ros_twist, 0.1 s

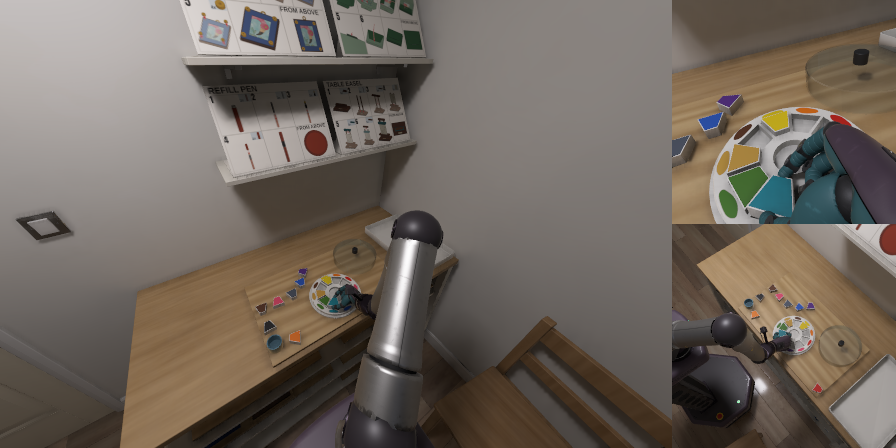R 487 -170 52, 40 56 -73, 81 -58 0, 21, tips 17 21 124, 15 69 125, 7 45 63, -10 43 56, -22 41 51. Base. Camera 17 107 831, 69 -41 -59, -51 -86 0

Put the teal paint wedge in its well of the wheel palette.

twist: {linear: {x: 0.001, y: -0.003, z: -0.020}, angular: {x: 0.00, y: 0.00, z: 0.00}}
gripper: {position: 0.006}
thumb: {thumb_x: 0.000, thumb_y: 0.000, thumb_z: 0.000}
index: {index_x: 0.000, index_y: 0.000, index_z: 0.000}
middle: {middle_x: 0.000, middle_y: 0.000, middle_z: 0.000}
ring: {ring_x: 0.000, ring_y: 0.000, ring_z: 0.000}
little: {little_x: 0.000, little_y: 0.000, little_z: 0.000}
cmd_vel: {linear: {x: 0.000, y: 0.000}, angular: {z: 0.00}}
